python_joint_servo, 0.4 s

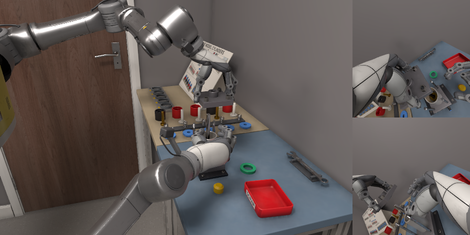R joints 22 48 -33 113 14 -15 125, 674 -161 174, 29 96 -7, 96 -29 0, 34, tips 14 26 134, 26 75 135, 7 76 135, -11 43 71. L joints 101 30 -85 92 67 -76 88, 717 -67 234, -1 0 -100, -100 -1 1, 86, tips 10 1 135, 24 -102 138, 7 -99 135, -11 -100 131. Torso joints 651. Base. Camera 444 -740 500, 21 89 -42, 97 -24 -2
right.servo_j([0.378, 0.839, -0.577, 1.966, 0.248, -0.261, 2.187])
right.gripper.move(0.034)
right.move_thumb(0.014, 0.026, 0.134)
right.move_index(0.026, 0.075, 0.135)
right.move_middle(0.007, 0.076, 0.135)
right.move_ring(-0.011, 0.043, 0.071)
left.servo_j([1.762, 0.530, -1.485, 1.602, 1.161, -1.329, 1.535])
left.gripper.move(0.086)
left.move_thumb(0.010, 0.001, 0.135)
left.move_index(0.024, -0.102, 0.138)
left.move_middle(0.007, -0.099, 0.135)
left.move_ring(-0.011, -0.100, 0.131)
torso.move(0.651)
base.move(0.000, 0.000, 0.000)

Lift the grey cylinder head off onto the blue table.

right.servo_j([0.415, 0.766, -0.596, 1.947, 0.217, -0.311, 2.178])
right.move_middle(0.007, 0.075, 0.135)
left.servo_j([1.729, 0.567, -1.490, 1.439, 1.186, -1.238, 1.346])
left.gripper.move(0.071)
left.move_thumb(0.009, -0.035, 0.134)
left.move_index(0.023, -0.090, 0.140)
left.move_middle(0.006, -0.086, 0.134)
left.move_ring(-0.011, -0.097, 0.131)
torso.move(0.650)
